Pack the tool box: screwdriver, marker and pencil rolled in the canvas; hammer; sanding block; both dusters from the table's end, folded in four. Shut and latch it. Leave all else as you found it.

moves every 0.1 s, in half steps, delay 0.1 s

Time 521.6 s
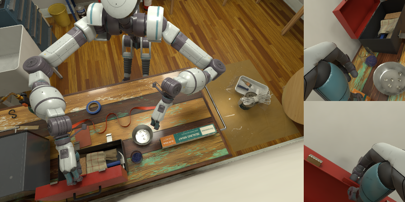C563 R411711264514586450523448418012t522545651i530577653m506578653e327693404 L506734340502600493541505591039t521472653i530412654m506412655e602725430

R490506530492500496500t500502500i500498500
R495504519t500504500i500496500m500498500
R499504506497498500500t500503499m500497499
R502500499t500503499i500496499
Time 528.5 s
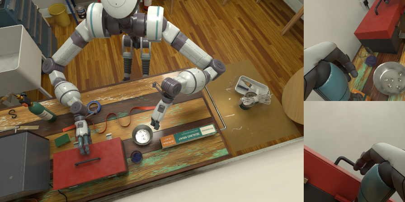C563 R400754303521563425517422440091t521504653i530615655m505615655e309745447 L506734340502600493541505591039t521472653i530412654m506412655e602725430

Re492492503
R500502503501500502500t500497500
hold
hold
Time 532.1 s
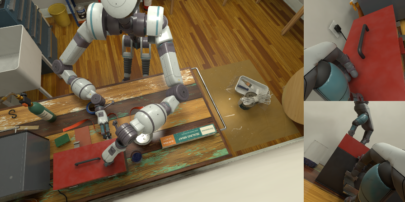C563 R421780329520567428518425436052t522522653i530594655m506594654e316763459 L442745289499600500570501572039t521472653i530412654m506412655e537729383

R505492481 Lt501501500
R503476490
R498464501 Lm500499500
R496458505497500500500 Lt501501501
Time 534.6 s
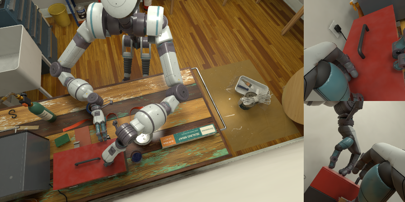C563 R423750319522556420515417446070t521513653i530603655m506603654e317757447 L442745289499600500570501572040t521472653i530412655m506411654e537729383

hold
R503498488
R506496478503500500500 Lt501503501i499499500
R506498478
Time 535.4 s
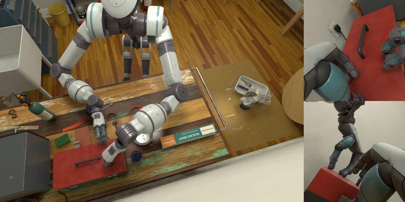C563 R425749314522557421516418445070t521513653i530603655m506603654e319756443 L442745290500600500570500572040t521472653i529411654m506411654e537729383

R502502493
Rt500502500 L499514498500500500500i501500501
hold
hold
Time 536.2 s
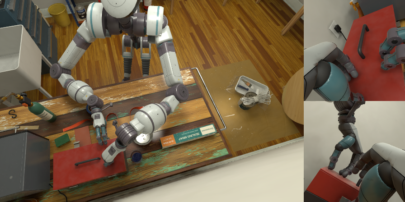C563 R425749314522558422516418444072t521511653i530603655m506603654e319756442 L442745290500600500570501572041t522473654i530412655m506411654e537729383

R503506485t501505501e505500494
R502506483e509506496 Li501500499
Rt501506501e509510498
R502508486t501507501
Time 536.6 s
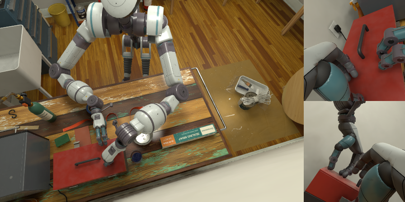C563 R425749313522558422516419444072t521511653i530603655m506603654e319754441 L442745290500600500570500572041t521473653i530412654m506411654e537729383

hold
Li499500501
R501510489t501502500i500498500m500498500 Lt500498500m500501500
R491510504497502500500t501505500i500497500m500499500 Lt501492499i499503500m500503500
R481512522t500505500i500496500m500498500 Lt501488498i500505499m500504499
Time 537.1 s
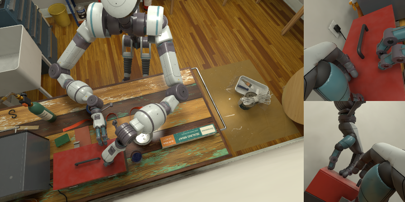C563 R425749313522559422516419444070t521511653i530602655m506603654e318754442 L442745290500600500570500572040t521473653i530412655m506412654e537729383

R477510535499504498500t500506500i500496500m500497500 Lt500492499i500504499m500502499
R475506539500504500500t500506500i500496500m500497500 Lt500498500
R485502527t500499500i500502500m500501500 Lt500503500i500501500m500498500
R496502508500502500500m500501500 Lt500504501i500499501
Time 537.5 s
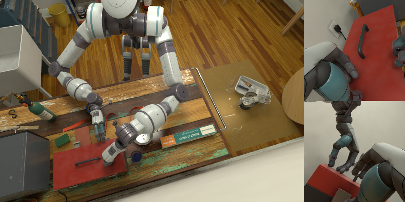C563 R420750321520559421515419443060t522518653i530597655m506600654e314755449 L442745289499600500570500572029t522465652i530415654m506415654e537729383

Rm500501500 Lt500505501
R500502497 Lm500499501
R494502499t500502500i500498500m500498500 L503510500t500505501i500497501
R466510506503504500500t500504500i500495500m500495500e478484517 L501494502500502497500i500497500
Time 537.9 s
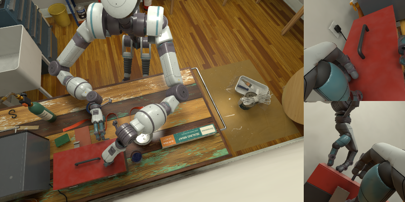C563 R420750321519558421514419443065t522515653i530601655m506601654e314755449 L442745289499600500570501572032t522466652i530416654m506412654e537729383

R438520515506508501500t500509499i500494500m500497500e462474536 L498476507500506497500e502480493
R422522520507508502500t500501500i500499500m500499500 L483474523500518500500t500503500
R420520521507508502500t500502500i500498500m500497500 L473484543500530500500i500499500m500499500
R425520507506510501500t500506500i500495500 L467496553500534500500
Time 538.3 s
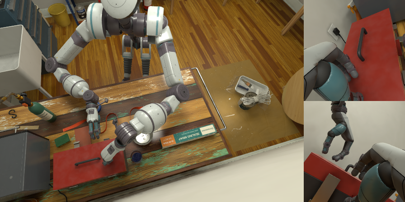C563 R406754324515562423512421440056t522520653i530596655m506597654e306750459 L440741293500600500576500565038t522471653i530413654m506412655e537727382

R428520492506510501500t501515498i500489499m500495499e475478527 L465498547500532500500
R431520485506510501500t499500500i500499500m500499500e477476520 L456502521503524500500
R429518486503510500500t499494500i500504500e480478520 L446502499503516500500
R427520488503510500500 L440502488500512500500
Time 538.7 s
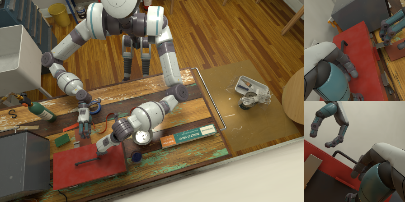C563 R391758323509565424508424436044t522527653i530590654m506593654e301745464 L431741300500600500588500548040t522472653i530412654m506411655e531727381

R426520486503510500500 L439504486500510500500
R429518486503508500500 L442502487500510500500
R433520488504508502500 L443502485500510500500
R451524489503506500500e493492510 L442504487500510500500
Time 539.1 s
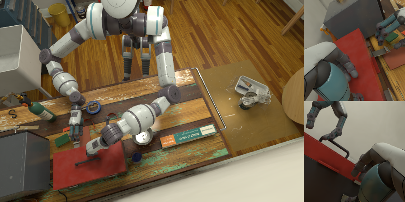C563 R374763320504566425504425434052t521522653i530594654m506594654e298742469 L418741297500600500592500540040t522472653i530412654m506411655e519724378

R471532492e501504504 L445506487498508501500
R482536493500502500500e505512504 L463510491498504501500
R485534494 L485518497
R485532494500502500500 L497520500
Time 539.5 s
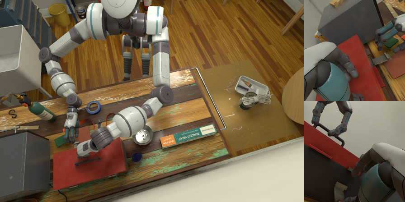C563 R368770319502567426502426433052t521522653i530594654m506594654e298744470 L408743295500600500593500536040t522472653i530412654m506411655e510723377

R484532495 L497520500
R490520497500502500500 L497512500
R495508496
L499512498i500499501
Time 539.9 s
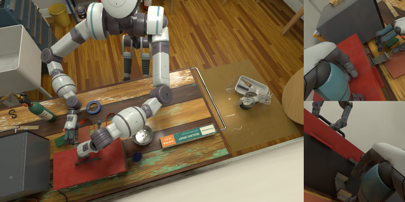C563 R365775318501567426501426433052t521521653i530594654m506594654e299746471 L408745295500600500593500536040t521473653i530413654m506412654e510724377

hold
Lt500499501i500498501
R500510493
R500520487 Li500497500
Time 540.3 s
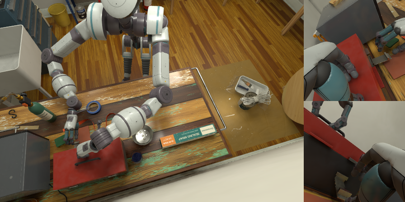C563 R365775317501567426501426433052t521521653i530594654m506594654e300747471 L408745295500600500593500536040t521473654i530413655m506411655e510724377

R501524484 Lt500499500
R502522483
R506516478 Li500498500
R506508475 Lt500498500
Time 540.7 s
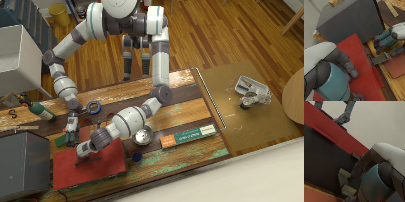C563 R366780314501567426501426433052t521521653i530594654m506594654e303751468 L408745295500600500593500536041t521473654i530411654m506411655e510724377

R505494481
R501480489e496486488
R499468498497500500500t501503500e488478494 Li500499501
R498460504e487480503
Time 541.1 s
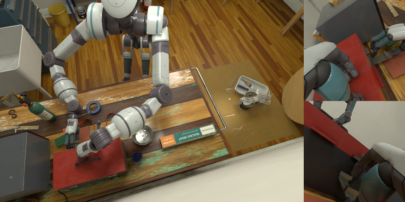C563 R366776311501566425501425434055t521519653i530594654m506594654e302749466 L408745295500600500593500536041t521473654i530411655m506411655e510724377

R499456506496500501500t501504500e488482504 Lt500498499
R500454503494500499500t501501500i500502500m500503500 Li500499500
R500454497490500500500i500503500
R501452492484500499500t501500501i500502500m500502500
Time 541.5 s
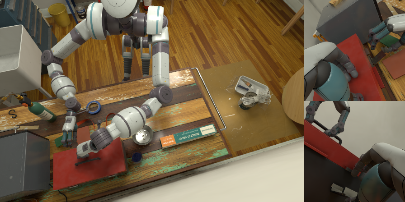C563 R366765312501562422501422438056t522520653i530596654m506596654e301746467 L408745295499600500593501536040t521472653i530412655m506411655e510724377

R503452488484500499500t501497501i500504500m500504500
R505454484487500500500t501499500i500501500m500501500e508510491
R506460478490500500500t500496500i500504500m500504500e507504482
R507466472494500499500t500495499i500505500m500505500e507500477
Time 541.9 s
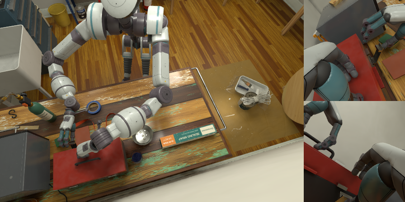C563 R367755309501554416501416446063t522515654i530599654m506599654e302749465 L408745295499600500593501536040t521472653i530412655m506411655e510724377

R507472470500500500500e505490471
R507478470506500501500t500498500m500502500e503482468 Lt500499501
R505488471507500500500e501482469
R505494474504500499500t500501500e504488472
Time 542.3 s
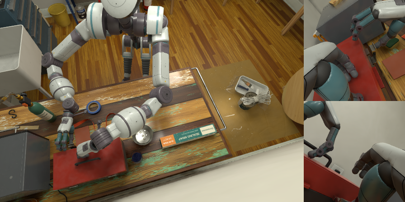C563 R369750303501556417501417444073t521510653i530603654m506603654e303746458 L408745295500600500593500536039t521471653i530411655m506411655e510724377

R505500484503500500500t500502500e503494485
R501500492t500503500 Lt500501500
hold
Li501500500
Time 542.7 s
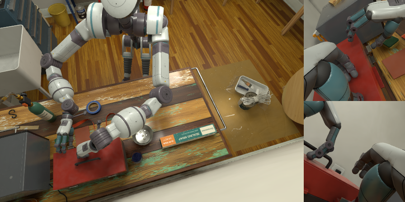C563 R369749301501557418501418443072t521511653i530603654m506603654e304745456 L408745295500600500593500536040t521471653i530411655m506411655e510724377

Rt501503500
hold
R499504498 Lt500501500
Rt500503500
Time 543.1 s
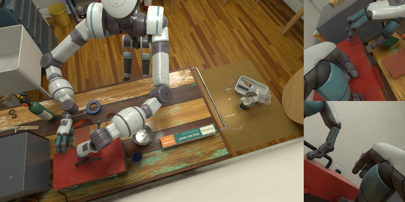C563 R369749301501557418501418443070t522512653i530603654m506603654e304745456 L408745295500600500593500536040t521472653i530412655m506411655e510724377

Li499500500
hold
Lt500501500
hold
R501502494
R501502489 Lt501501500
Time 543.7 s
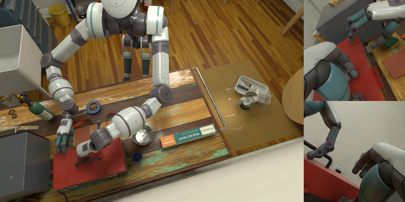C563 R369749301501557418501418443069t522513653i530603654m506603654e304745456 L408745295500600500593500536040t521472653i530412654m506411655e510724377

R502502486t500501500 Li500499501
R505502486
R505502486
R503504485
